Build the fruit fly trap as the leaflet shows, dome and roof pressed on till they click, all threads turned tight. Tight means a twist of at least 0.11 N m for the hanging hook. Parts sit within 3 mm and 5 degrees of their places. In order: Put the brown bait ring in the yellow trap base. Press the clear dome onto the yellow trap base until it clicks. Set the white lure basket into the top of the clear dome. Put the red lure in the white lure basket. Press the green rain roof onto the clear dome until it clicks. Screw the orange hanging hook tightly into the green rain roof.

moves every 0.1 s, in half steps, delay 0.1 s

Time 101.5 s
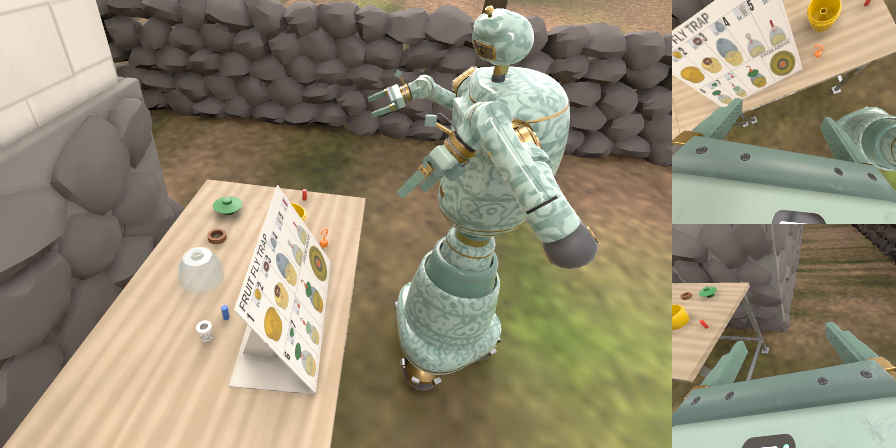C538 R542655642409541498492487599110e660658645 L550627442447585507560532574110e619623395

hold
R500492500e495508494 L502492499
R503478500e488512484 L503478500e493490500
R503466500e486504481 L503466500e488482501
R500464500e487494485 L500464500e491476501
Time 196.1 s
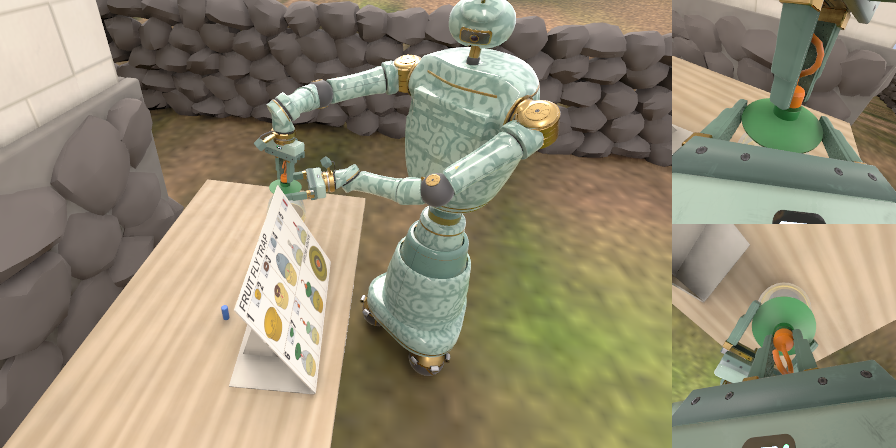C538 R468664510500600500415500553026e492621578 L466673509402511483483500599098e576647477

R507508503502498499500
R507508500
R509506499
R508508497
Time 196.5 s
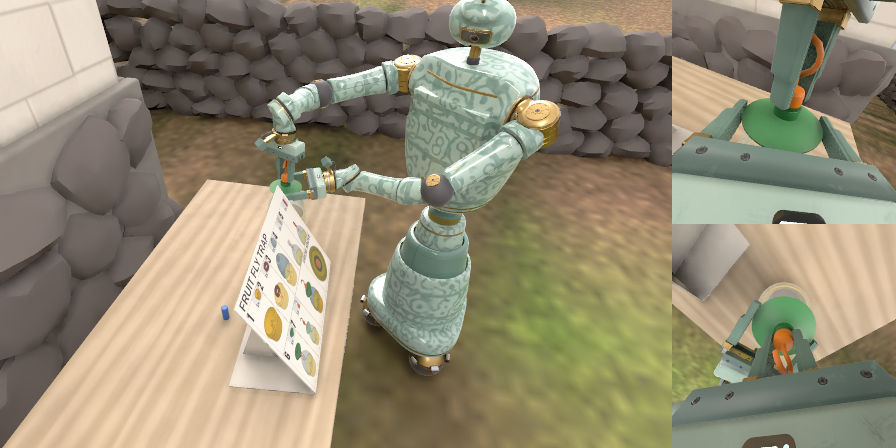C538 R469664510499600500415499553026e492621578 L466673509402510483483500599098e576647477

R509508496
R510506493
hold
R509508491
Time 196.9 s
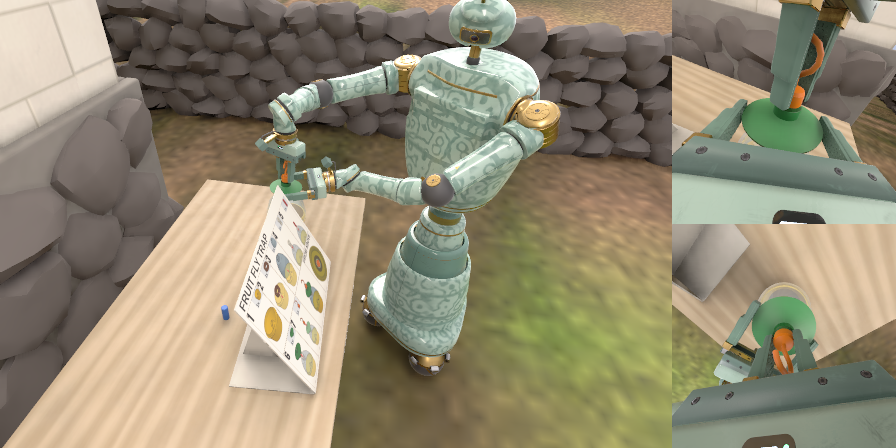C538 R469664510499600501415499553026e492621577 L467672509402510483483500598098e576647477

R507506490
R500500500500500500500 L500500500500500500500
hold
hold
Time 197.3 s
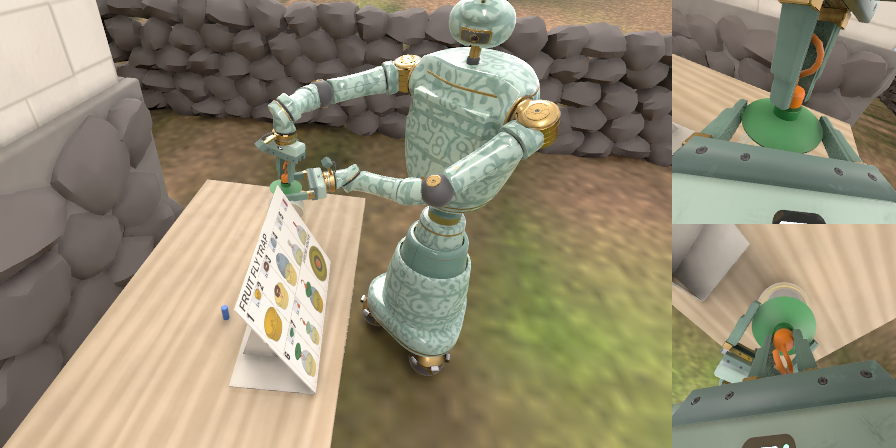C538 R469664510499600501415498553026e492621577 L467672509402511482482499598098e576647477

hold
hold
hold
R502500499500528500500
R502502499498570501500
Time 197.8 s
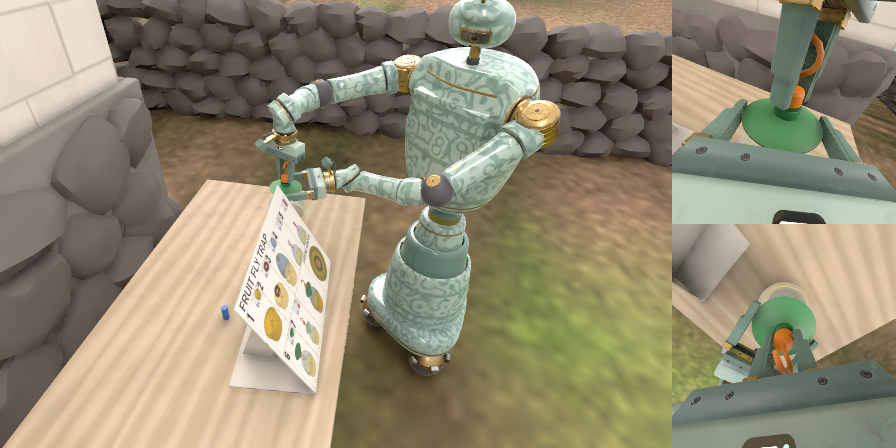C538 R469664510499600501415498553026e492621577 L466672509402510482482499598098e576647477

R502504499498600501500
R500504500498608501500
R500504500497610500500
R500504500497610500500
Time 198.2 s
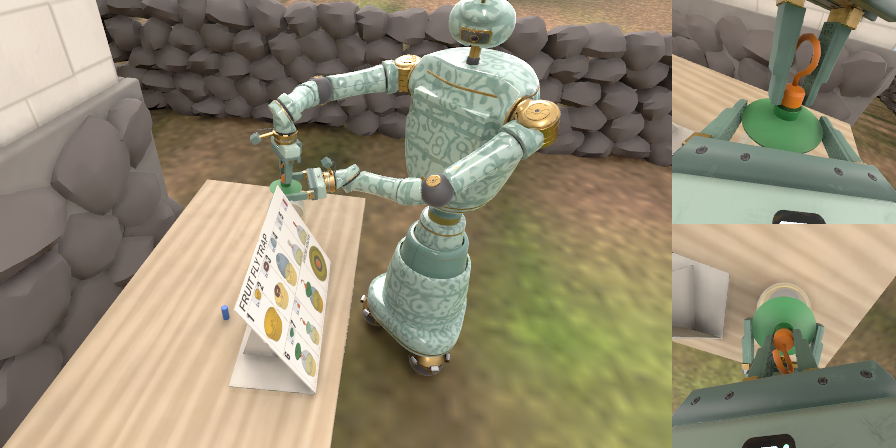C538 R469664510498600501462499593026e491617578 L466673509402511482482499598098e576647477

R503504500500610500500
R503504500500612500500
R503504500498608501500
R501504502497610500500
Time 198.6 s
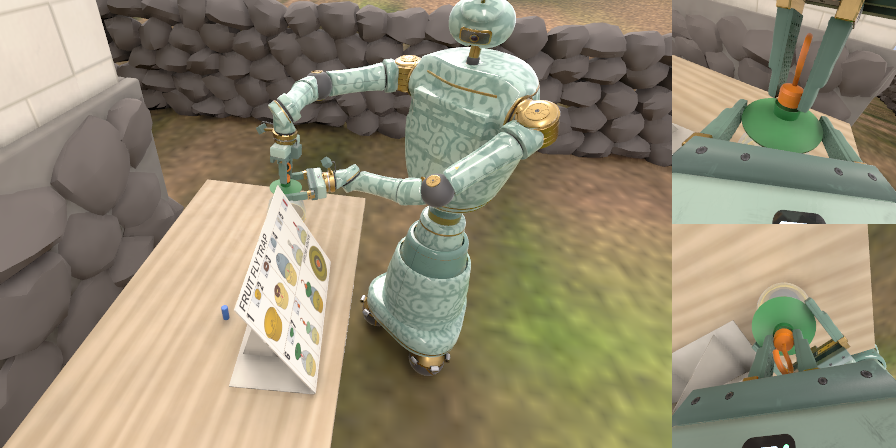C538 R469664510498600501540500592026e491613578 L467673509402510483482500598098e576647477

R501502502497610500500
R501504502499610498500
R503504500500612500500
R503504500498610501500
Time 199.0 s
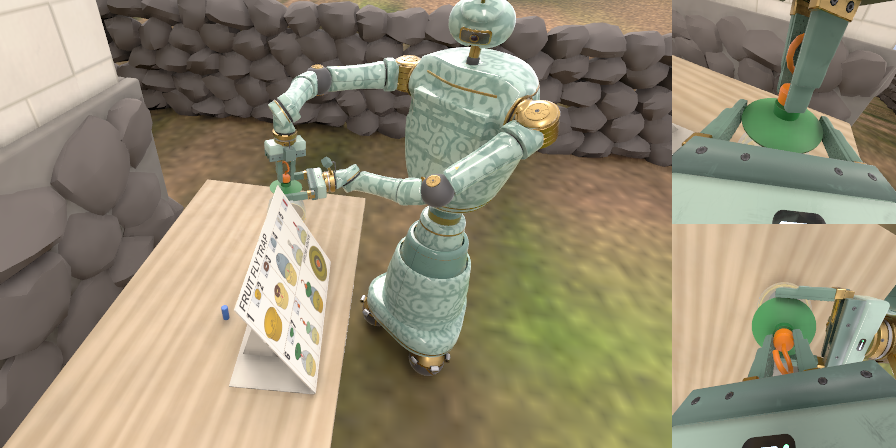C538 R469664510499600501590501544026e490609578 L467673509402510483482500598098e576647477

R503504500498610501500
R501504502499608498500
R501504502499610498500
R503504500500610500500
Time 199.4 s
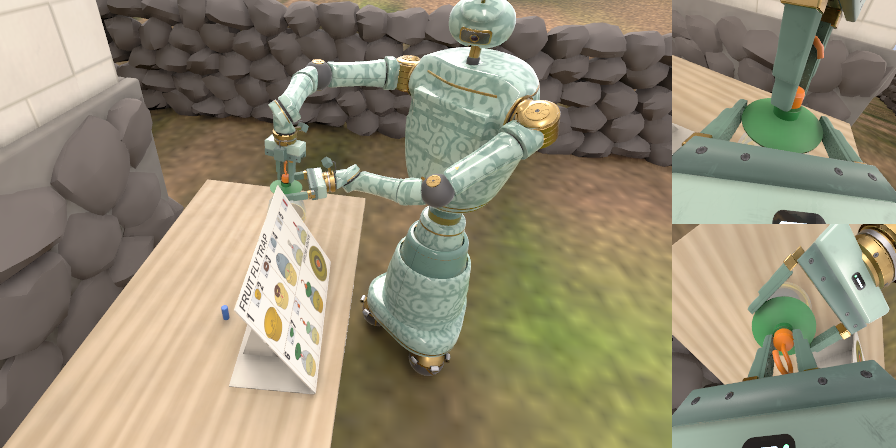C538 R469664509498600501590502457026e490605578 L467673509402510483482500598098e576647477

R504502502500610500500
R504504502498610501500
R504504502498610501500
R503504500499610498500
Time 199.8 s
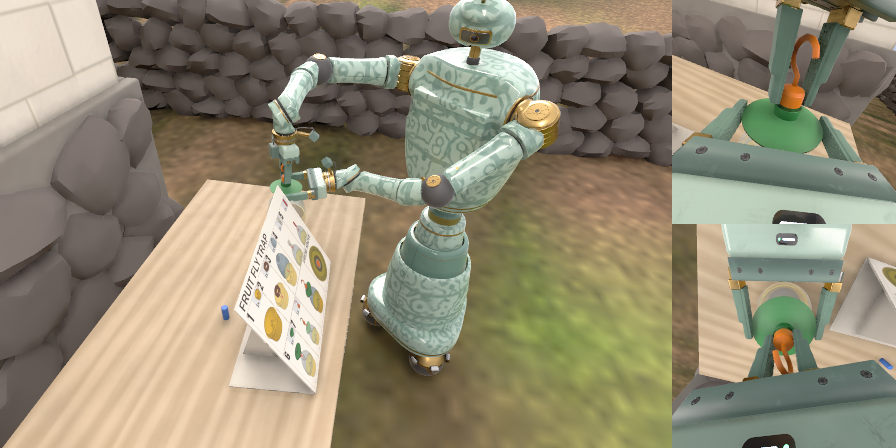C538 R468664509498600501531501405026e491601578 L467672509402510483482500598098e576647477

R503504500499608498500
R503504500500608500500
R506504501498610501500
R506504501498610501500
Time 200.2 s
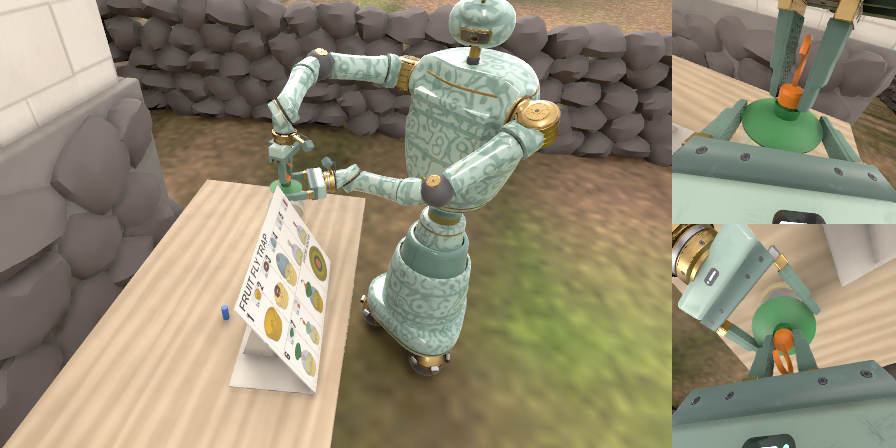C538 R468664510499600501454500411026e491596577 L467673509402511483482500598098e576647477

R503504500500582500500
R503504500500538500500
R503504500500510500500
hold
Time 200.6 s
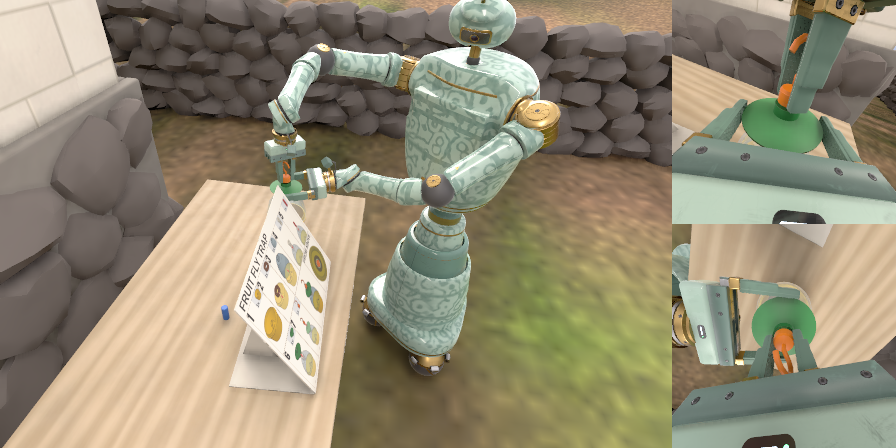C538 R468664510499600501413499450026e492593576 L467673509402511482482500598098e576647477

R500500500
hold
hold
hold
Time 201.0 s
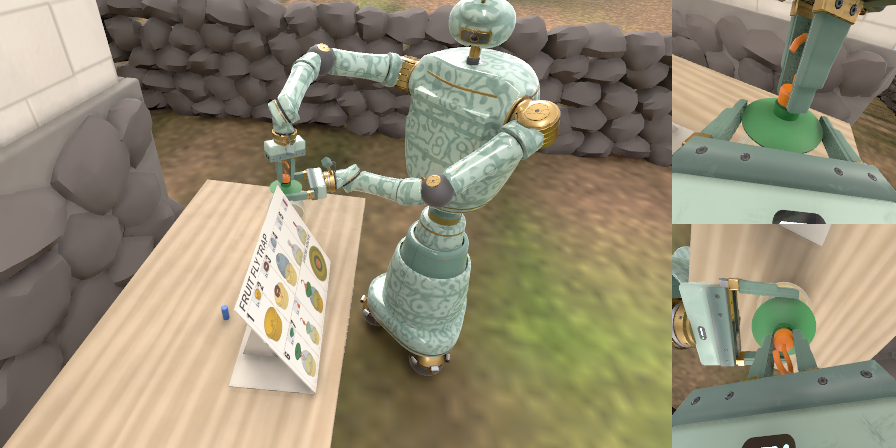C538 R468664509499600501413499451026e492593576 L467673509402511482482500598098e576647477

hold
R500498500500500500500
hold
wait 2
R501498502500500500521
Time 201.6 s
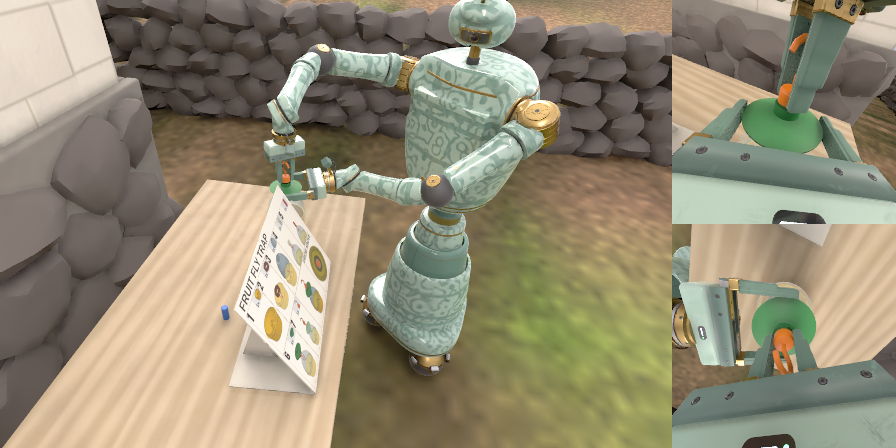C538 R468664509499600501413500451026e492593576 L466673509402511482482500598098e576647477

hold
hold
R502500499
R502500499501486502500
R503502500501444502500
